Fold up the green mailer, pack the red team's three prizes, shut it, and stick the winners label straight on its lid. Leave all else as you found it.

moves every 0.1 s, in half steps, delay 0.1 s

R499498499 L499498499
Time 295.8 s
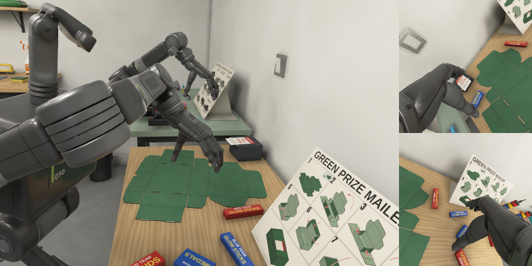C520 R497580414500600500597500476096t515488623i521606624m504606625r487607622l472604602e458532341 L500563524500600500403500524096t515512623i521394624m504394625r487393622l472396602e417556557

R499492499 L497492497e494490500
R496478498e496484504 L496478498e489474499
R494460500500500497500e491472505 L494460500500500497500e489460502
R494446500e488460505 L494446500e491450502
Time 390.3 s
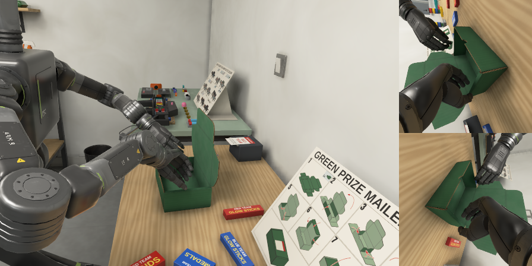C520 R486608435558581501495503600023t515527624i521565625m504565625r488566621l472568609e435564338 L476612494564572528463497593022t515472624i521435625m504435625r488435621l472433609e398577570

R464468403493492546500 L465460512477466529500
R466478388491472541500e443456449 L468464521475466526500
R469486382491458535500 L472466528473466524500
R469492379491452532500 L477472540471468521500
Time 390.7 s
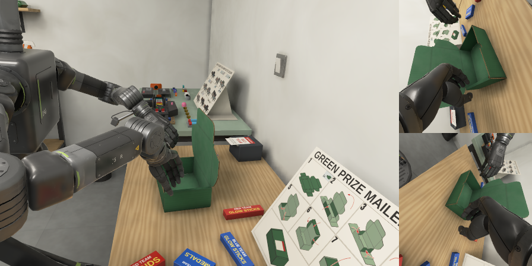C520 R478604414533594501480506598022t515528624i521565625m504565625r488566621l472568609e424554328 L469605498542587526442504581021t515471624i521435625m504435625r488435621l472433609e397575572

R472492380491450532500 L481472547469468520500
R473494381490448531500 L483476553468466518500
R475500385490450531500 L486476556468466518500
R477524397490456528500 L486478559468466515500
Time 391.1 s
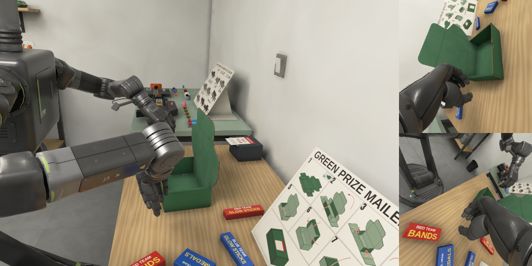C520 R471603389511599503446504584022t515528624i521565625m504565625r488566621l472568609e420551326 L464600508525596513423511563021t515471624i521435625m504435625r488435621l472433609e388571578

R480550413492464524500 L487478560468466515500
R488572448495478515500 L487482557470468514500
R497572481 L490484549474474513500
R499548499 L493490531484484506500
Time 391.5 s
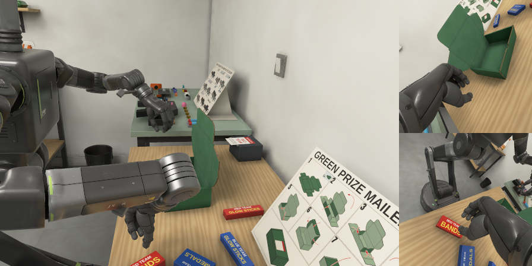C520 R468615377499600501433499574022t515528624i521565625m504565625r488566621l472568609e422554327 L461596518514599497410514541021t515471624i521435625m504435625r488435621l472433609e377565584

R500516500499498499500
L499500501500500500500
L500500500
hold
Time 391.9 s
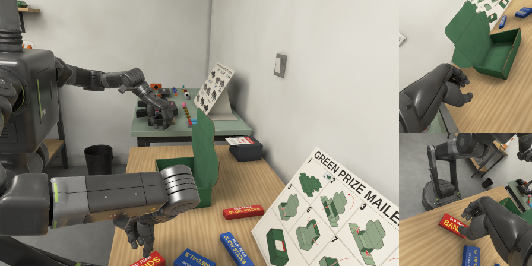C520 R468617377499600500432500573022t515528624i521565625m504565625r488566621l472568609e422555327 L461596520513599494409514539021t515471624i521435625m504435625r488435621l472433609e376564584

hold
hold
R497498500 L499500501
R496496501
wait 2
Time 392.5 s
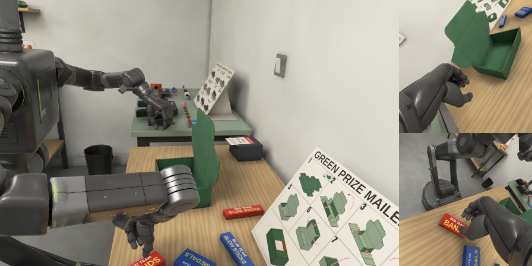C520 R468617377500600500432500573022t515528624i521565625m504565625r488566621l472568609e422555327 L461596520513599495409514539021t515471624i521435625m504435625r488435621l472433609e376564584

R500502500t500499500i500501500m500501500r499501500l500501500
R500522500t500494500i500507500m500506500r499506500l500506500
R499546501t500488500i500512500m500512500r500512500l500512500
R499558501t500485500i500515500m500515500r500515500l500515500
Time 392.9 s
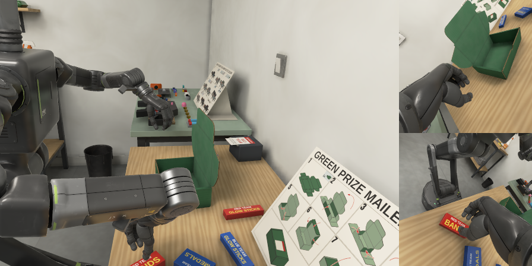C520 R468622377500600500432500573033t515523624i521571625m504571625r487571621l472574609e422556328 L461596520513599495409514539021t515471624i521435625m504435625r488435621l472433609e375564584

R500554500
R500542500
R499530501e507504505
R499516501 Le500492503
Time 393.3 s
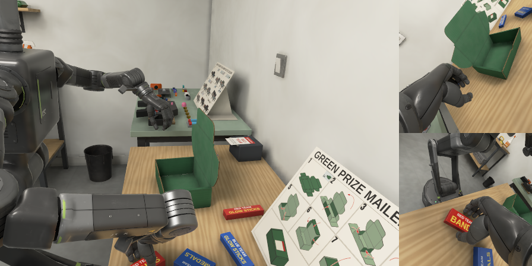C520 R468631377499600500432500573054t515512624i521581625m504582625r487582621l472584609e424559329 L461596520513599495409514539021t515471624i521435625m504435625r488435621l472433609e376564584

R500504500
L499498501
hold
Rt500505500i500497500m500497500r500497500l500497500
Rt500510500i500492500m500492500r500492500l500492500
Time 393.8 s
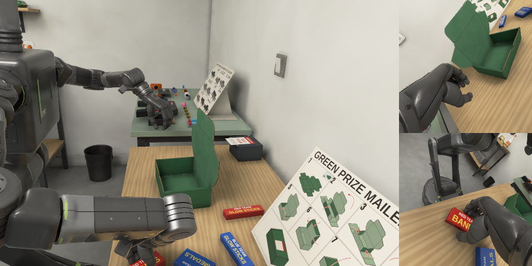C520 R468632377500600500432500573054t515513624i521581625m504581625r487582621l472584609e424559329 L461596520513599495409514539021t515471624i521435625m504435625r488435621l472433609e375563585

Rt500513500i500488500m500488500r500488500l500488500
Rt500511500i500488500m500488500r500488500l500488500
Rt500501500i500499500m501500500r500495500l500495500
Rt501507498i500499499m501502499r501500500
